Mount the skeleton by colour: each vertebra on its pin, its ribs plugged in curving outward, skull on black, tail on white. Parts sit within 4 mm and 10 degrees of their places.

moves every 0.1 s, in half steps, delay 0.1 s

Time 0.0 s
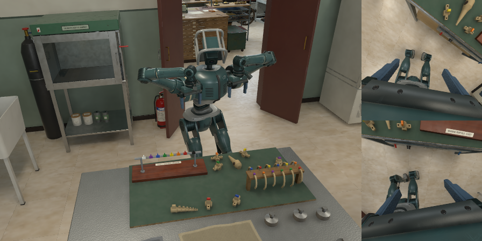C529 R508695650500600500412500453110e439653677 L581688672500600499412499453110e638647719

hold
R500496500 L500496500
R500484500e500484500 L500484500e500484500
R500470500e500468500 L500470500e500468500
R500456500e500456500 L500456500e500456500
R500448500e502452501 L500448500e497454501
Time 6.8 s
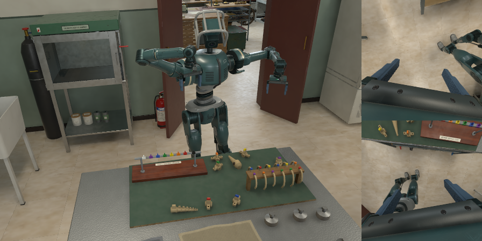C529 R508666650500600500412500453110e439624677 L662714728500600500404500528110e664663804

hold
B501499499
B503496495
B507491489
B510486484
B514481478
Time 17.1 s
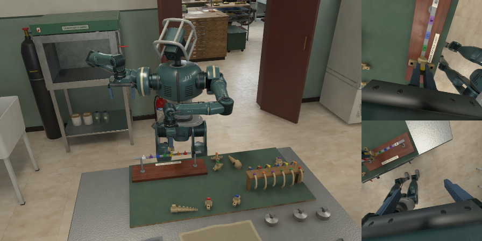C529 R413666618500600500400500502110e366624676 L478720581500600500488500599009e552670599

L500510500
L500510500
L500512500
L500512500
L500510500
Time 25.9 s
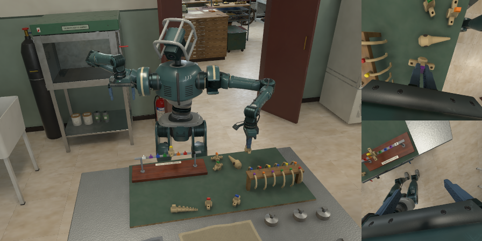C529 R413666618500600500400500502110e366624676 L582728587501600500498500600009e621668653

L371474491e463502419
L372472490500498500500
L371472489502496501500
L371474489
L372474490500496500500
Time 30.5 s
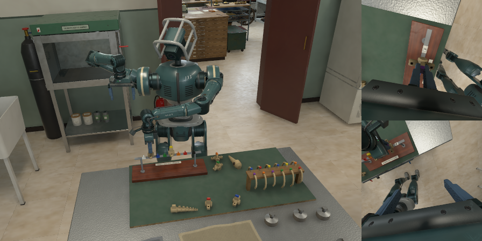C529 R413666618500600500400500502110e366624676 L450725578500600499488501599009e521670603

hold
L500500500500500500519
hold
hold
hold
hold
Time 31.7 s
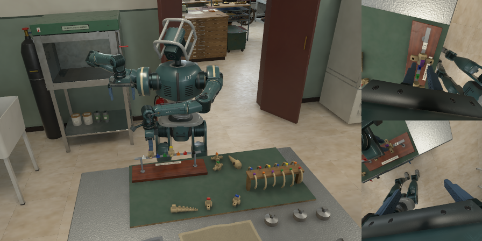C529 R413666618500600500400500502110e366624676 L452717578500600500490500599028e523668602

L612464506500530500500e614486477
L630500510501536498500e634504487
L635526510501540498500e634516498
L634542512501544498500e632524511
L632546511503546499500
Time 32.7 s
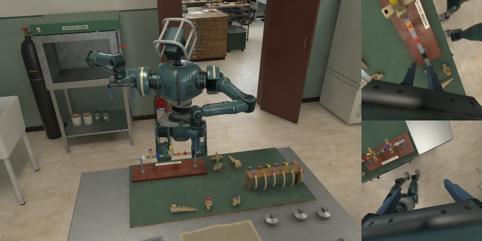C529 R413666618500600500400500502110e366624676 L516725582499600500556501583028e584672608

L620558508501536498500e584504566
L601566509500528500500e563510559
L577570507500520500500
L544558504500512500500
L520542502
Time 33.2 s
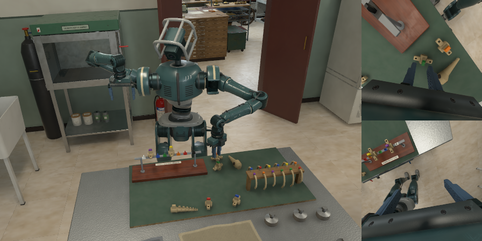C529 R413666618500600500400500502110e366624676 L542742583500600500575500566028e604675624

L504522500
hold
hold
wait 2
L499508497
L499520497
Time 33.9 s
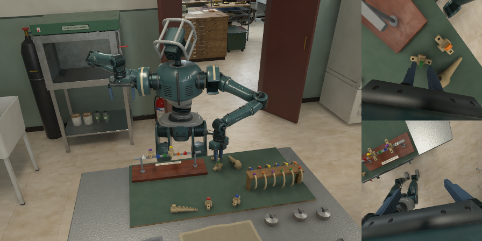C529 R413666618500600500400500502110e366624676 L543746583500600500576500565028e605677625

L501536498
L500542500
L500536500
L500526500
L500514500
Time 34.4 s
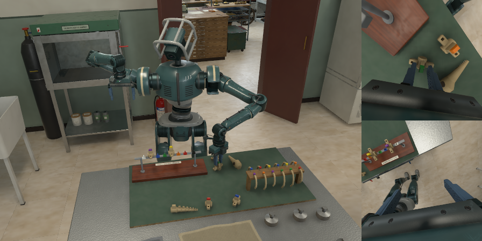C529 R413666618500600500400500502110e366624676 L543754583500600500576500565028e603681625

hold
hold
L500500500501500498472
hold
L500500500500500500500
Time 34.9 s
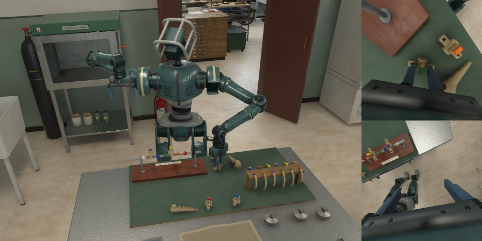C529 R413666618500600500400500502110e366624676 L543756583500600500576500565025e603681625

hold
hold
hold
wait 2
L500488500
L500472500
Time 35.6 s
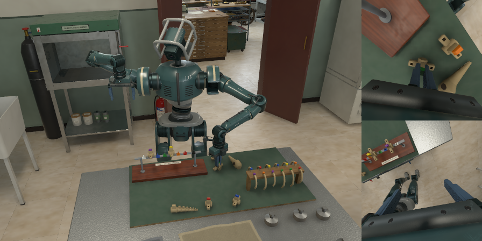C529 R413666618500600500400500502110e366624676 L543755583500600500576500565009e603681625

L501444498
L497420498
L483400497500496500500
L464390498500490500500e486456476
L437398497500480500500
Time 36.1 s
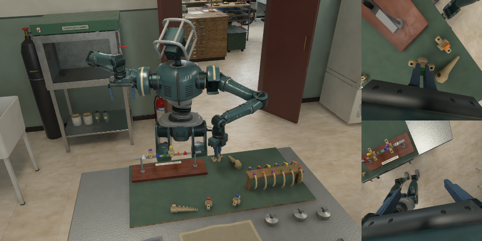C529 R413666618500600500400500502110e366624676 L541737583500600500575500567009e604676625

L415414495500470500500
L396432496502462501500
L388442494500456500500
L384450494500452500500
L384450494499450502500e402474446
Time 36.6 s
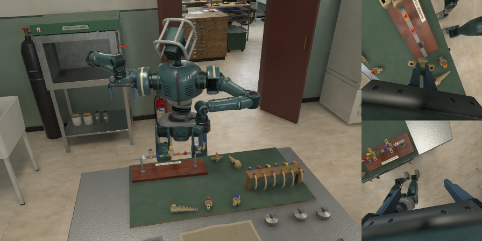C529 R413666618500600500400500502110e366624676 L517717582500600500551500586009e589668611

L384450494499450502500e399468454
L386450495499450502500
L383452496499450502500
L384458494499454502500
L390488495499460502500
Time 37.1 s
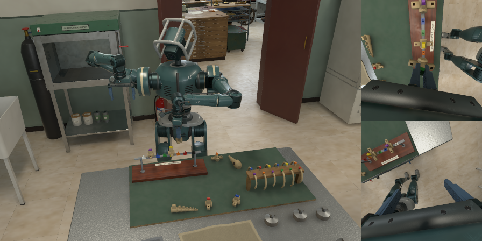C529 R413666618500600500400500502110e366624676 L486704581500600500508501600009e562661600

L405524497499466502500
L436552498499478502500e441520499
L471560498e475524500
L494556499500498500500e497524501
L500544500
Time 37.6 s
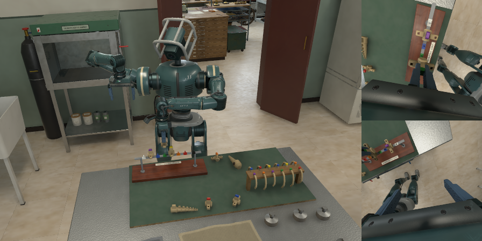C529 R413666618500600500400500502110e366624676 L469712580499600499488501599009e543663598

L498528499
L500520500
L500512500
hold
hold
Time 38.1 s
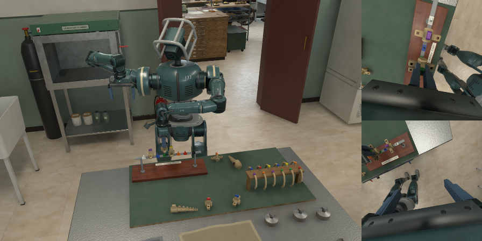C529 R413666618500600500400500502110e366624676 L469718580499600499487501599009e542667598

L500500500
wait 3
L500502500
L501506498
L501510498
L500510500
L500510500
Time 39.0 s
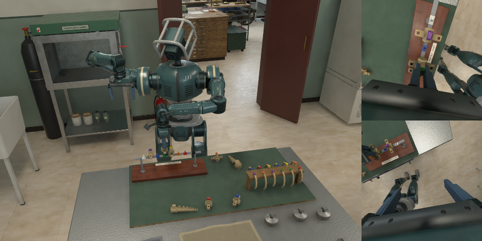C529 R413666618500600500400500502110e366624676 L469720580499600499487501599009e542667598

L500510500
L500510500
L500510500
L500510500
L500510500
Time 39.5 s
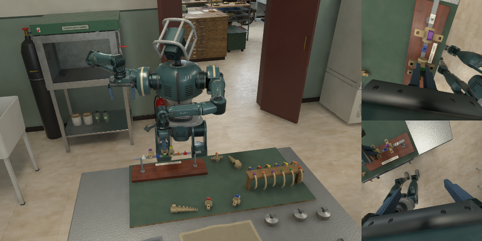C529 R413666618500600500400500502110e366624676 L469723580499600499487501599009e542669599

L500512500
L500512500
L500510500
L500510500
L500508500
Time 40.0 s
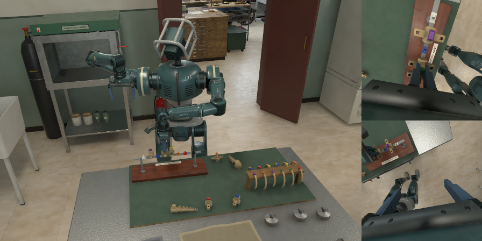C529 R413666618500600500400500502110e366624676 L469725580499600499487501599009e542670599

hold
L500502500499500502500
hold
hold
L500504500500500500519
hold
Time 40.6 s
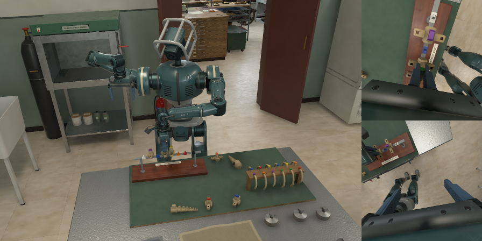C529 R413666618500600500400500502110e366624676 L469726580499600499487501599009e543671599

hold
hold
hold
hold
L498486499
L500470500
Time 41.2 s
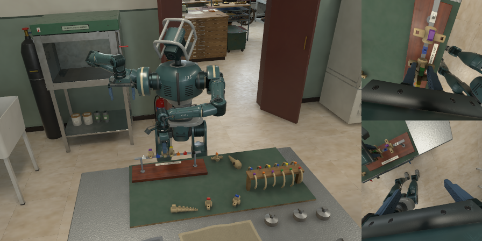C529 R413666618500600500400500502110e366624676 L469726580499600499488501599028e543671599

L503444502500502500500
L513428505500506500500
L545430514500522500500e548462497
L581452528501538498500e580474502
L605492534501552498500e606494507
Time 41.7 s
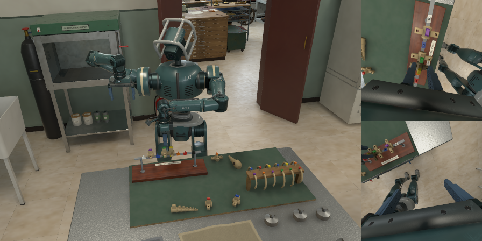C529 R413666618500600500400500502110e366624676 L472713582499600499494501600028e547664598

L613528536501562498500
L614548537501568498500
L612550538501572498500
L612550538501574498500
L612550538501574498500
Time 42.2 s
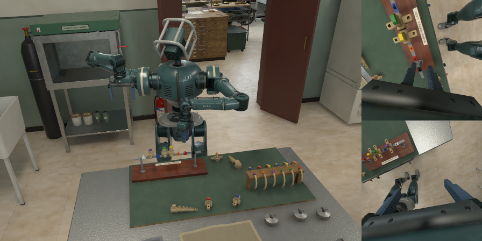C529 R413666618500600500400500502110e366624676 L501718590499600499548501588028e575667604

L612550538501572498500
L612550538501568498500
L610554537503564499500
L603558533503558499500e581506585
L584562530500546500500e560502573
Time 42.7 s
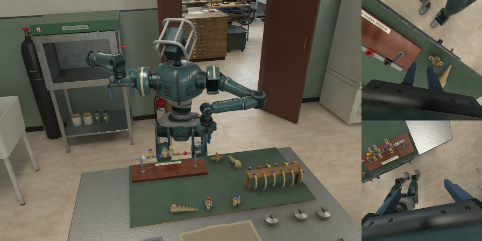C529 R413666618500600500400500502110e366624676 L530731600500600500590500544028e602672622

L562564521500530500500e540508555
L534552513500516500500
L514536503
L503518499
hold
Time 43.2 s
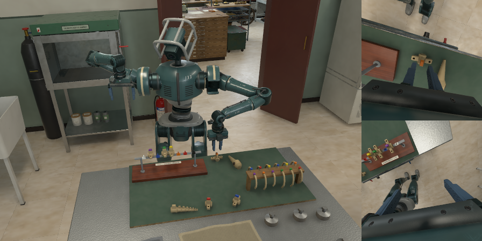C529 R413666618500600500400500502110e366624676 L544745604499600500598501520028e612675634

hold
hold
L500500500
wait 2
L500508500
L500520500500502500500
L500532500
L500538500
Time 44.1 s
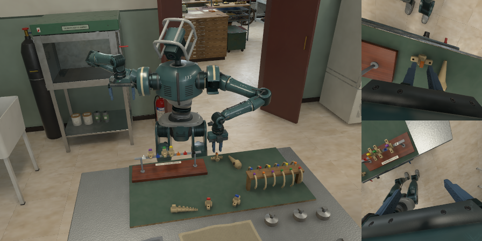C529 R413666618500600500400500502110e366624676 L544748604500600500598500520028e611676634

L500534500
L500526500
L500514500
hold
hold
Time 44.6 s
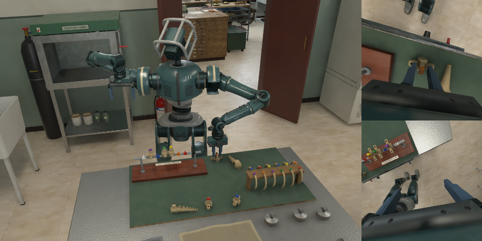C529 R413666618500600500400500502110e366624676 L544755604500600500598500519028e610679633

L500500500500500500472
hold
hold
hold
hold
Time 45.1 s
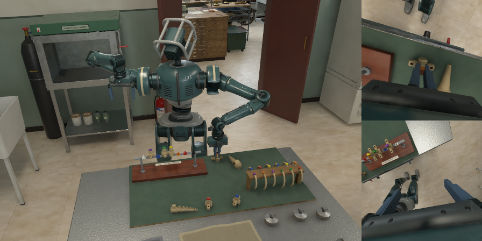C529 R413666618500600500400500502110e366624676 L544755604500600500598500519010e610679633

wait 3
L500488500
L500472500
L500444500
L497420498500498500500
L490398494501494498500
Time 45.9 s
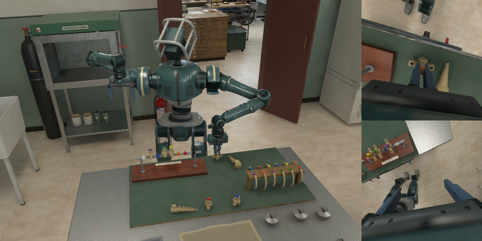C529 R413666618500600500400500502110e366624676 L544750604500600500598500519009e611677634

L478388490501486498500
L454392480500470500500e471458454
L429408471500452500500
L408434464500434500500
L396462460500418500500
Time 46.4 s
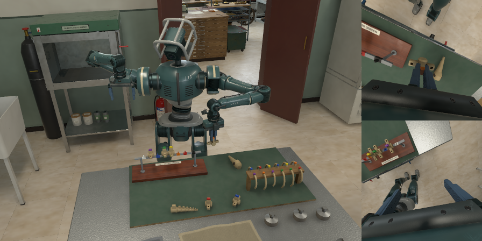C529 R413666618500600500400500502110e366624676 L535723601500600500592500540009e606667625

L393484458499410502500
L395496459499408502500
L395502459499410502500e405498444
L398504461499414502500
L411502466499428502500
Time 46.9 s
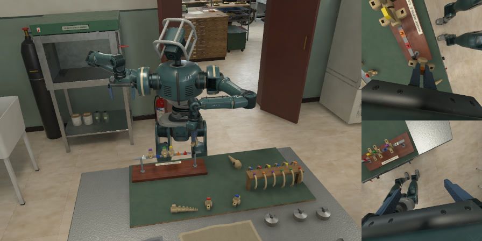C529 R413666618500600500400500502110e366624676 L508718590500600500538500592009e582666606

L427502470499446502500
L447502477499462502500
L461502484499472502500
L474500490499482502500
L483500493500490500500
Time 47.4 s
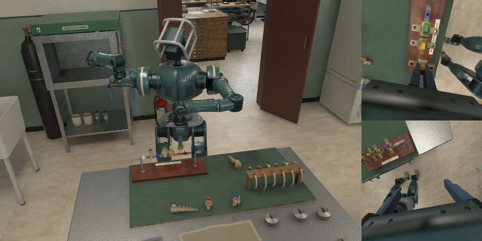C529 R413666618500600500400500502110e366624676 L490718584499600499493501600009e564667600

L491500495500494500500
hold
L498500499
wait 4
L500502500
L501506498
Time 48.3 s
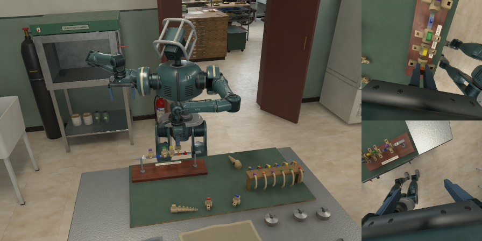C529 R413666618500600500400500502110e366624676 L487718583499600499487501599009e561667600

L501510498
L501510498
L500510500
L500510500
L500510500
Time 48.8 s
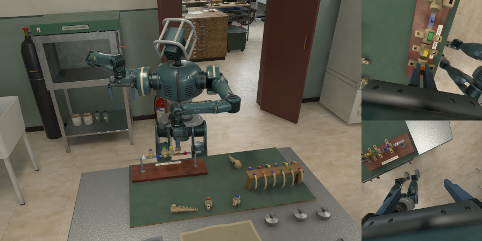C529 R413666618500600500400500502110e366624676 L487721582499600499487501599009e562668600

L500510500
L500510500498500499500
L500510500
L500512500
L500512500
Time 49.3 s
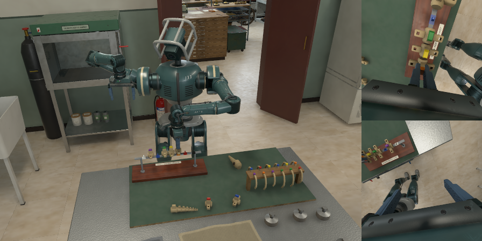C529 R413666618500600500400500502110e366624676 L487723582499600499487501599009e561669600

L500510500
L500510500
L500508500
hold
hold
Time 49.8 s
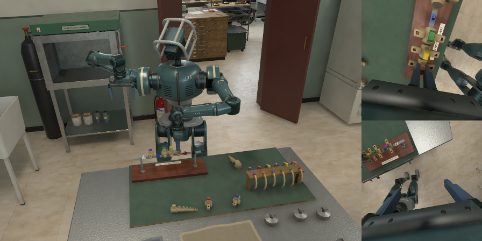C529 R413666618500600500400500502110e366624676 L487726582499600498487502599009e561670600

L500500500
hold
hold
hold
L500500500500500500519
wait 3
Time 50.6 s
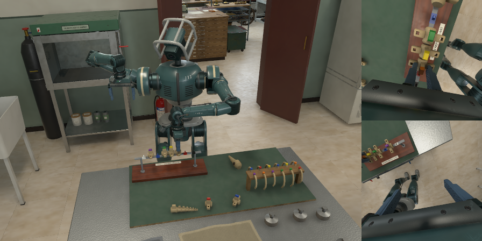C529 R413666618500600500400500502110e366624676 L487726582499600498487501599027e561670600

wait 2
L500492500
L500480500
L498460499
L498448499
L500454500
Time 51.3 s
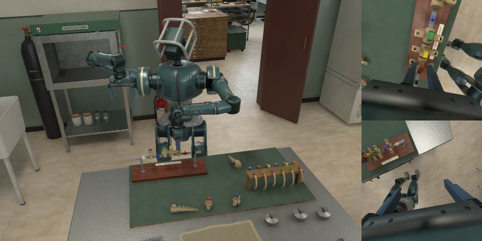C529 R413666618500600500400500502110e366624676 L487722582499600499487501599028e561668600

L500468500
hold
L500494500
hold
L500500500
B500500499
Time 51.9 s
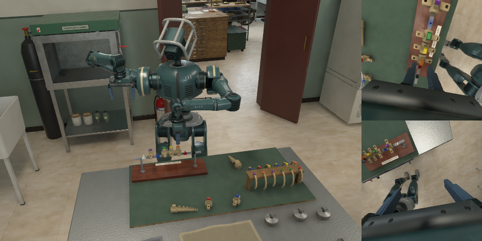C529 R413666618500600500400500502110e366624676 L487714582499600498487501599028e561665599

B500500492
B500499480
B499498464
B499497450
B499496439
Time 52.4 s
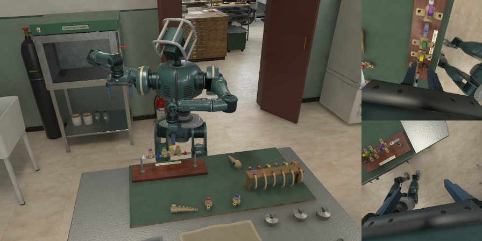C529 R408666624500600500400500510110e365624683 L479714583499600499495501600028e556665596

B499496431
B499496426
B499496424
B498495426
B498496431
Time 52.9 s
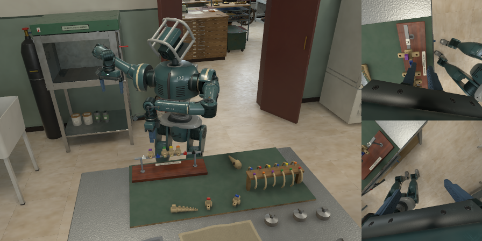C529 R392666648500600500406500535110e365624715 L450714590499600499520501598028e529665583

B499497440
B500497452
B500498465
B499499480
hold
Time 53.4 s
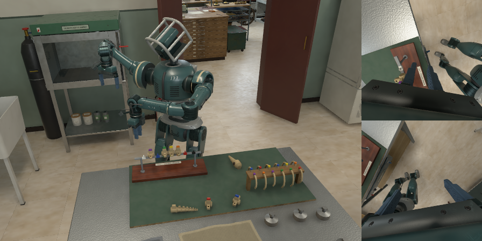C529 R384666667500600500414500551110e371624740 L431714600499600499538501593028e505665579

hold
hold
hold
hold
hold
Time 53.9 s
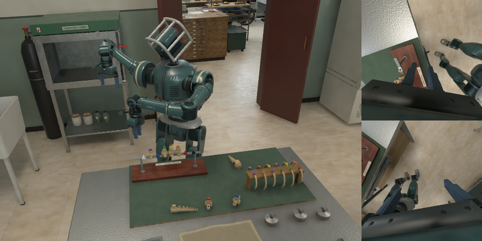C529 R384666668500600500414500552110e372624741 L431714600499600499538501592028e504665579

hold
hold
L501486498
L506472497
L525454484
L548448468
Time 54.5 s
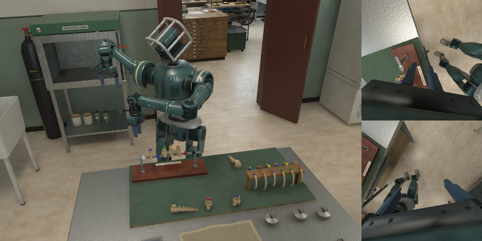C529 R384666668500600500414500552110e372624741 L432711600499600499538501592028e504664578

L577466449500502500500
L598496436500504500500
L609520431501504498500
L609532431501504498500e617514497
L606538431e616512506
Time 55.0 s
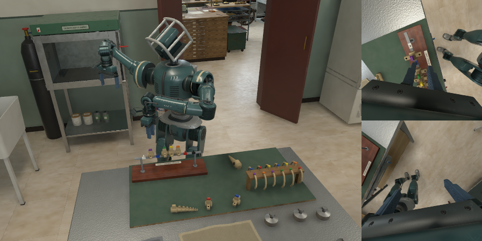C529 R384666668500600500414500552110e372624741 L454707585499600499540501592028e526663574

L605538433500504500500
L606540431
L606538431499504497500
L606538431499504497500
L605538433
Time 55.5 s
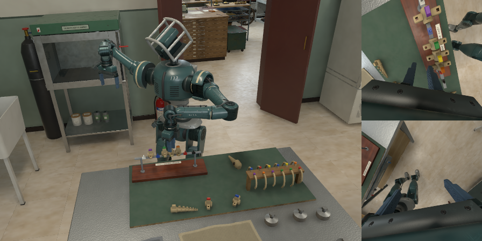C529 R384666668500600500414500552110e372624741 L482717566499600499543501590028e554667578

L606540431500504500500
L606540431500504500500
L606538431500504500500e551494531
L606538431499504497500
L606536431
